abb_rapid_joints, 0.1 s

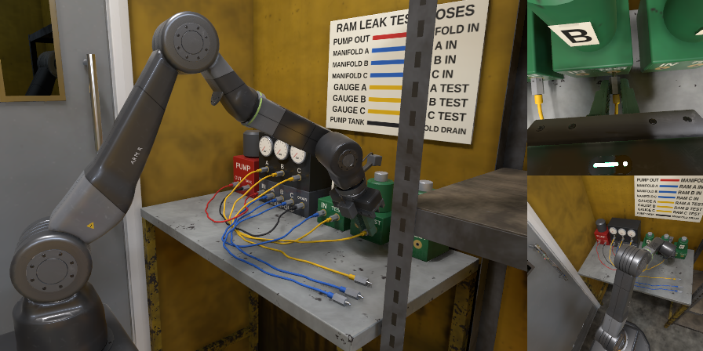R joints 12 41 74 12 35 -21, 695 -171 44, 52 1 -86, 3 -100 0, 15. Torso joints 325. Base. Camera -31 -711 376, 59 77 -23, 79 -61 0
MoveAbsJ [11.8,40.8,73.9,11.9,35.5,-21.5], vmax, fine, tool0;
g_MoveTo 14.7;
Set_torso [325.2];
Set_base [0.0,0.0,0.0];

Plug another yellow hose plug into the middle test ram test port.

MoveAbsJ [11.5,42.0,71.9,11.4,36.0,-20.8], vmax, fine, tool0;
g_MoveTo 0.0;
Set_base [-0.2,0.0,0.0];
